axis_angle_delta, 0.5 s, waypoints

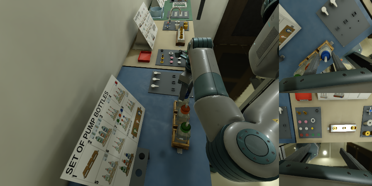R 440 -381 277, 0 0 -100, 0 -100 0, 128. L 411 285 140, 0 0 -100, -39 -92 0, 52. Base. Camera 442 742 662, 28 -58 -77, -93 -36 -7

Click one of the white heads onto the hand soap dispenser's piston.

right position: 0.0 0.0 0.0
left position: 0.0 0.0 1.1; rotation: 0.74 -0.03 -0.68 0.4
base: 0.0 0.0 0.0
